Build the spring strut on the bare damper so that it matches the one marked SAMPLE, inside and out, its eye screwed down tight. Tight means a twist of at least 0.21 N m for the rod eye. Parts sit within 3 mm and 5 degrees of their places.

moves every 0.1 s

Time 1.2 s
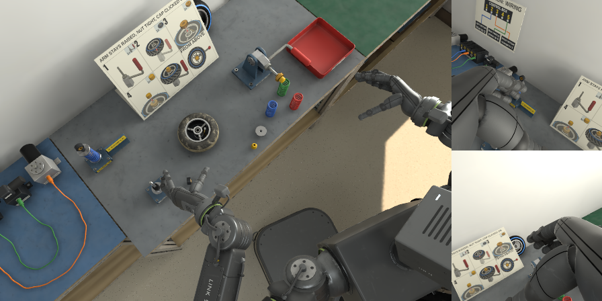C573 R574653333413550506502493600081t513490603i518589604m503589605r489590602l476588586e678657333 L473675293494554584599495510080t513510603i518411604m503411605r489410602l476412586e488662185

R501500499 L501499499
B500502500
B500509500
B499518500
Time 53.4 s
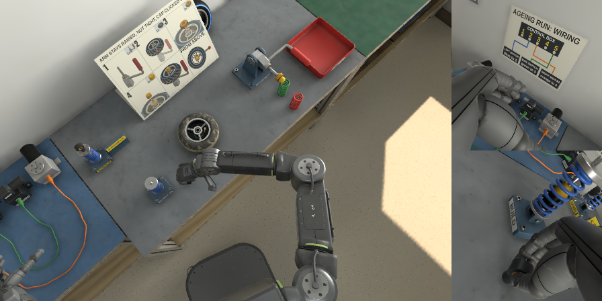C573 R462769307500600500401500487008t513529604i520549606m506549605r492534553l482533548e557711299 L381675246494554584599495510080t513510603i518411604m503411605r489410602l476412586e396661137

R501472499t501510497r500500498l501500498
R502474499r500500498
R502482499t501511497r500500498l500500498
R501490500
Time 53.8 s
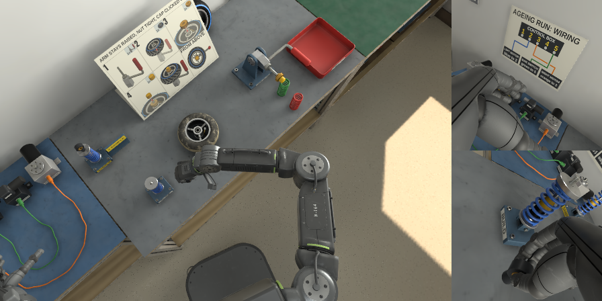C573 R462761307500600500401500487007t513528604i520548605m505548605r492533551l483533546e558706301 L381675245494554584599495510080t513510603i518411604m503411605r489410602l476412586e396662137

R501496500i499494498r500500498l500500498
hold
hold
Rr500501498l500501499
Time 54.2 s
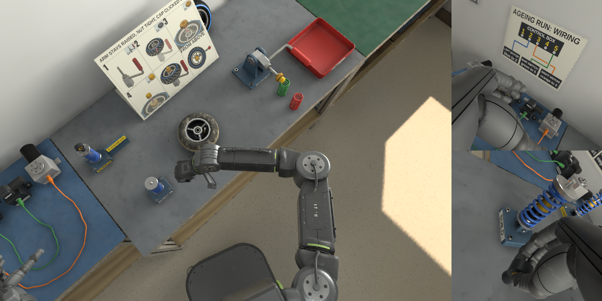C573 R462760307500600500401500487007t513528604i520548605m505548605r492533549l482533545e558706301 L381675246494554584599495510080t513510603i518411604m503411605r489410602l476412586e396662137

R499492499500498501500
R497480498500494501500
R493463497500489500500
R489447496500485500500
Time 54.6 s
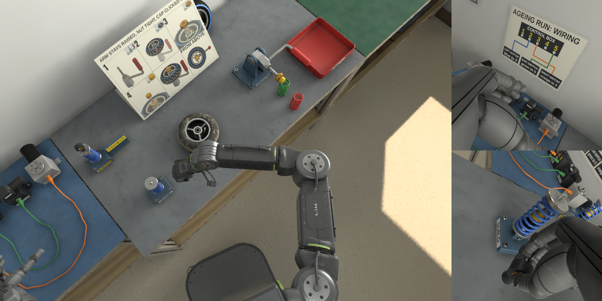C573 R461753307500600500402500480007t513528604i520548605m505548605r492534548l482534544e557704301 L381675246494554584599495510080t513510603i518411604m503411605r489410602l476412586e396662137

R485437495500481500500r499501499l500501499
R479433493500478500500e468470506
R471438491500477500500
R460449488500476500500
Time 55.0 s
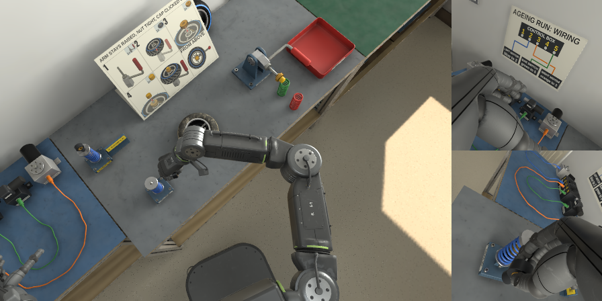C573 R453732305500600500409500458007t513529604i520548605m505548605r491535547l482535543e548696303 L381675246494554584599495510080t513510603i518411604m503411605r489410602l476412586e396662137

R452465486500477500500
R448484485500479500500e434488489
R455499486500482500500e442489487
R469511490500486501500e459491489
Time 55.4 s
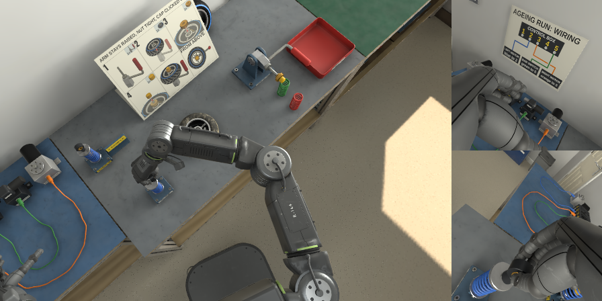C573 R439727301500600500421500439007t513529604i520548605m505548605r491535547l482535543e527691300 L381675246494554584599495510080t513510603i518411604m503411605r489410602l476412586e396662137

R483514494501491501500e475494493
R494510498501495501500
hold
hold
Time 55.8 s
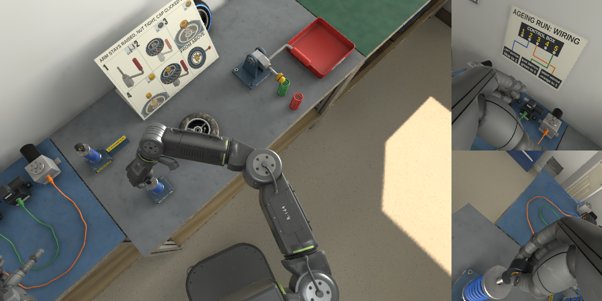C573 R434730299500600500426500433007t513529604i520548605m505548605r491535547l482535543e521689298 L381675246494554584599495510080t513510603i518411604m503411605r489410602l476412586e396662138

hold
hold
R501502499
R501505500
R501508500
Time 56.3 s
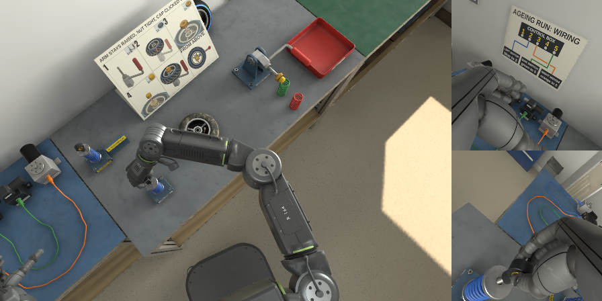C573 R434731299500600500426500433007t513529604i520548605m505548605r491535547l482535543e521690298 L381675245494554584599495510080t513510603i518411604m503411605r489410602l476412586e396662138

R501508500
R502508499
R502507499
R502505499
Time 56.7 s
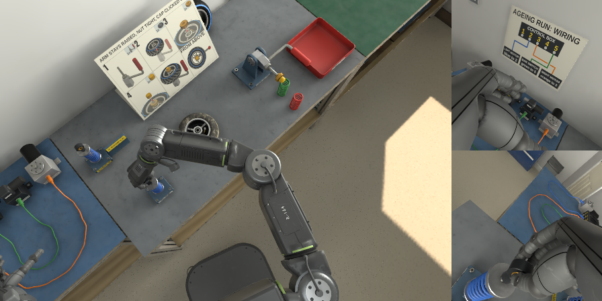C573 R434734299500600500426500433007t513529604i520548605m505548605r491535547l482535543e521691298 L381675245494554584599495510080t513510603i518411604m503411605r489410602l476412586e396662138

hold
hold
R501500499500511500500
R501500500500522500500
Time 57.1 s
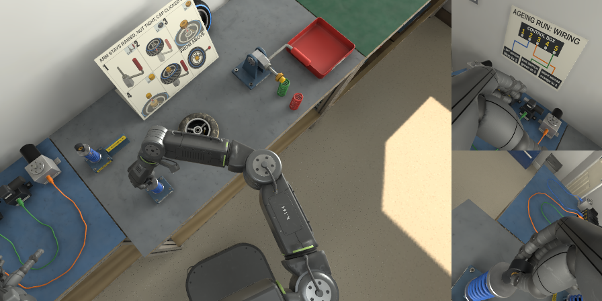C573 R434735299500600500423500437007t513528604i520548605m505548605r491535547l482535543e521692298 L381675245494554584599495510080t513510603i518411604m503411605r489410602l476412586e396662138

R501500500500538500500
R501500501500549500500e527476508
R501500501500557501500 Le499497500
R501500501500559501500e512456500
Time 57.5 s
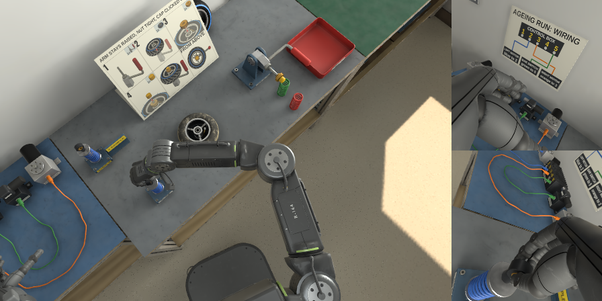C573 R434735300501600501401501485007t513528604i520548605m505548605r491535547l482535543e529685301 L381675245494554584599495510080t513510603i518411604m503411605r489410602l476412586e396661137

R502500501500560502500
R502500501499559502500
R502500501500552502500
R502499501500542502500
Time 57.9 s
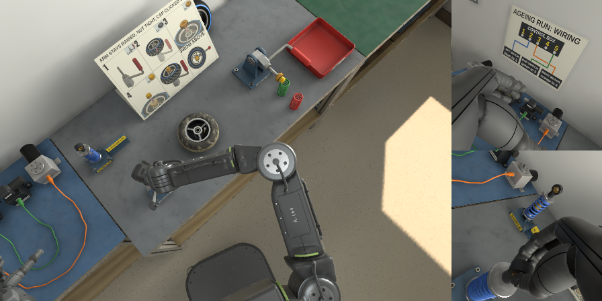C573 R434735300500600500411500546007t512529604i520548605m505549605r491535547l482535543e529674299 L381675245494554584599495510080t513510603i518411604m503411605r489410602l476412586e396662138

R501499500500527501500
R501499500500515500500
R501500500
hold
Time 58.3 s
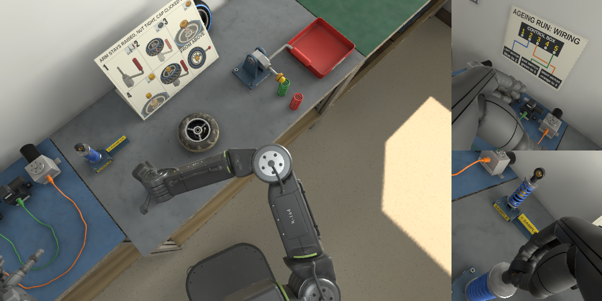C573 R434735300500600500421500561007t512528604i520548605m505549605r491535547l482535543e526672298 L381675245494554584599495510080t513510603i518411604m503411605r489410602l476412586e396662138

hold
hold
Rt502510497i499496499m500494497r500501500
Rt501500501i500506502m501501500r500498502
Rt500483502i500522503m500512502r500496521l502495510
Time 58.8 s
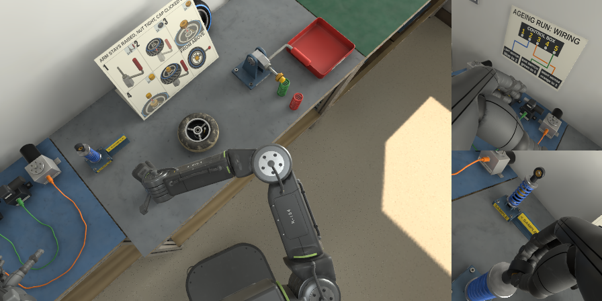C573 R434735300500600500421500561010t513527605i520550606m505550605r491534548l482535543e526672298 L381675245494554584599495510080t513510603i518411604m503411605r489410602l476412586e396662138

Rt499468501i499534501m500531502r499515548l502499532
Rt500468499i500533498m498533501r496549552l498523547
Rt501478497i497521496r498554535l490554535
Rt501487497i498510497m498512498l492554513
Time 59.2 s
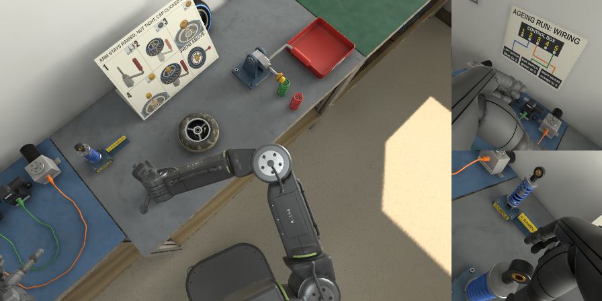C573 R434735300500600500421500561077t513495605i519586605m504583607r489577604l476566593e526672298 L381675246494554584599495510080t513510603i518411604m503411605r489410602l476412586e396662138

Rt500493498m499508498r501515499
Rr500509498l501512495
Rm500504499r500507499l501505497
hold
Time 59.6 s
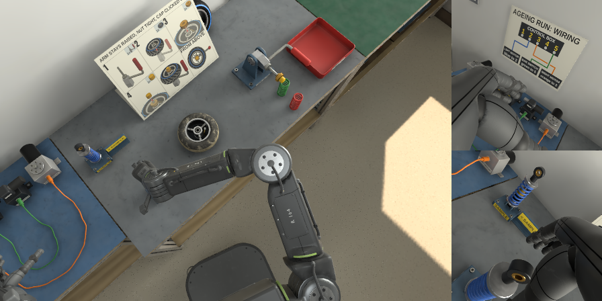C573 R434735300500600500421500561081t513490603i518587605m503589605r489589602l477586587e526672298 L381675245494554584599495510080t513510603i518411604m503411605r489410602l476412586e396662137

Rl500502499
hold
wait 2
R499500501498500498500t500507501i500497500m500497500r500497500l500498501
R497501503496500495500t500509501i500492500m500491500r500491500l500494503
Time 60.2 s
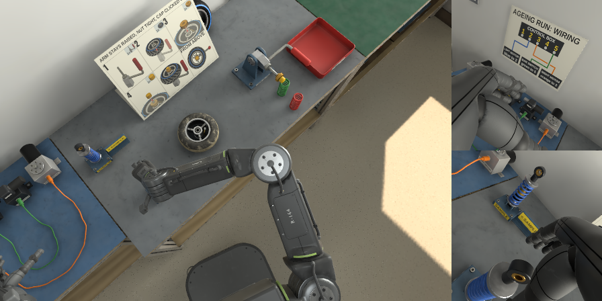C573 R434735301501600499421501561081t513493604i518585606m503588605r489588602l477586586e526672298 L381675245494554584599495510080t513510603i518411604m503411605r489410602l476412586e396662137

R495503505494500492500t500509501i500490500m500488500r500488500l500492504
R493504506492499491500t500506500m500495500r500490500
R493503506493499492500t500504500m500495500r500496500l500496502
R495502505494499493500t500506500i500499500m500498500r500498500
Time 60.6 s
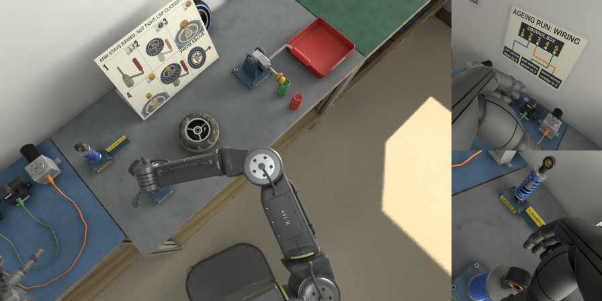C573 R432736302511599491421514560064t513501604i518577605m503579605r489578602l476579590e521674297 L381675245494554584599495510080t513510603i518411604m503411605r489410602l476412586e396662138

R496501502t500501500m500497500
R495500499499499498500
R493499498500498500500e490500496
R491499498
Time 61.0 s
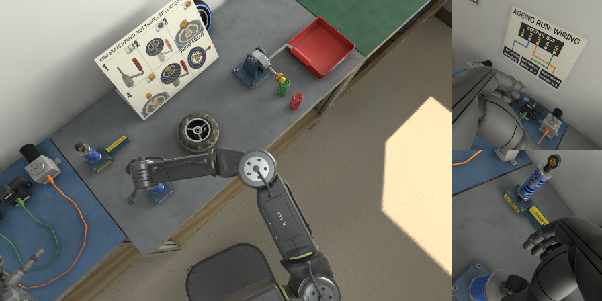C573 R429736302514598490421517559062t513502604i518576605m503577605r489577602l476579590e517675295 L381675245494554584599495510080t513510603i518411604m503411605r489410602l476412586e396662137

R491499499500497500500
R492500500i500501500
R493499501500497500500
R493499501t500504501
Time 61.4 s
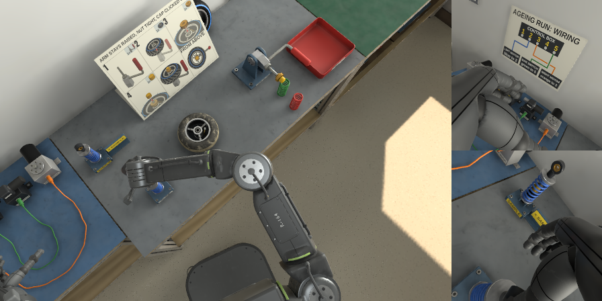C573 R427736302515598490419518556066t513498604i518577605m503577605r489577602l476579590e514676294 L381675245494554584599495510080t513510603i518411604m503411605r489410602l476412586e396661138

R494499503500497501500t500505501
R494499504t500506501
R496500505500497500500t499508501
R497500505500497500500
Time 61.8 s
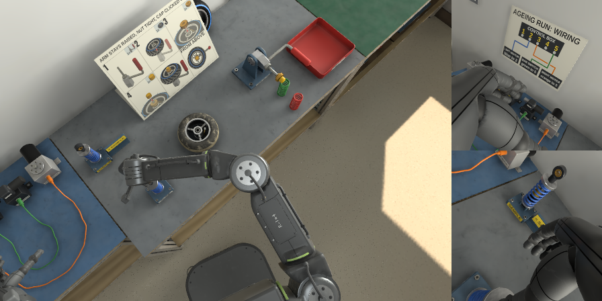C573 R424736303515598490418518554065t515499604i518577605m503577605r489577602l476579590e513677294 L381675245494554584599495510080t513510603i518411604m503411605r489410602l476412586e396662138

R499500506501497500500t497508500
R500500507501497500500
R502499507500497500500t496506500
R503499507500497501500t495503500
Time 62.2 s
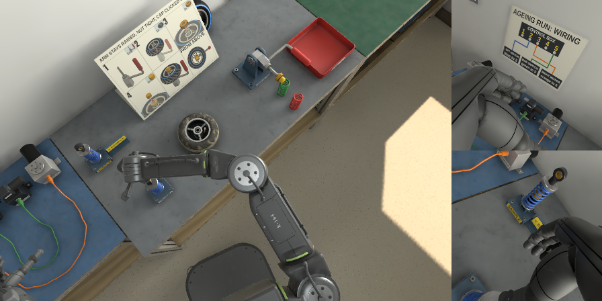C573 R424736305515598491416518551058t516506605i518577605m503577605r489577602l476579590e512678293 L381675245494554584599495510080t513510603i518411604m503411605r489410602l476412586e396661138

R505499506500497501500t494501500
R507499506500497501500t493500500
R508500504500497500500t493499500
R508500503500497500500t493497499
